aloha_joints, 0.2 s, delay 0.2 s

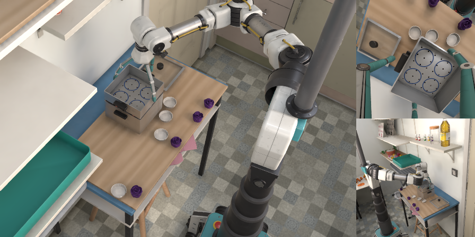R joints 71 50 -80 107 74 -90 -25, 573 -250 157, 3 -4 -100, 15 99 -3, 175, tips 0 -72 199, 93 49 196, -92 49 196. Torso joints 439. Base. Camera 53 949 1640, 17 -58 -79, -92 -38 8
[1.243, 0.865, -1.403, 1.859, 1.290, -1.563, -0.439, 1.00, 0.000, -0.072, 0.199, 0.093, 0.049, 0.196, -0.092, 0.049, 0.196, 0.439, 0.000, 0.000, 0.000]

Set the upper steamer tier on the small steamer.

[1.252, 0.868, -1.422, 1.861, 1.305, -1.541, -0.436, 0.92, 0.000, -0.071, 0.200, 0.076, 0.047, 0.201, -0.075, 0.047, 0.202, 0.439, 0.000, 0.000, 0.000]
